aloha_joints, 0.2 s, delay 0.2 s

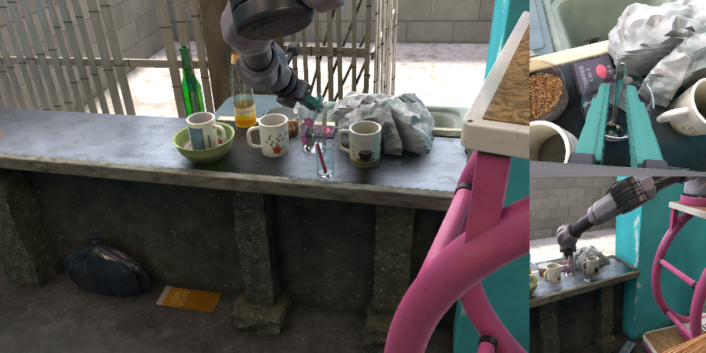R joints -19 105 -59 74 -134 -37 94, 783 -434 119, -13 -72 -68, -98 17 0, 17. Camera 255 625 654, 47 -71 -52, -86 -50 -9
[-0.326, 1.828, -1.038, 1.290, -2.331, -0.644, 1.642, 0.21]

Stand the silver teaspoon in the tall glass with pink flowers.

[-0.337, 1.812, -1.037, 1.309, -2.330, -0.644, 1.633, 0.17]
